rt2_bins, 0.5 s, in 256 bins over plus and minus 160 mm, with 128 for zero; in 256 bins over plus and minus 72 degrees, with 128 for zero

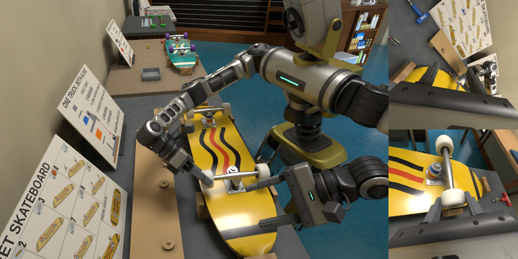R 440 59 124, -56 56 -61, 27 82 50, 53. L 431 264 224, 71 -50 -50, 0 -70 71, 64. Base. Camera 704 509 645, -38 -74 -56, -89 46 -1

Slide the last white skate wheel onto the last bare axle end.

0 120 131 128 128 128 128 155 128 128 128 128 128 128 106 128 128 128
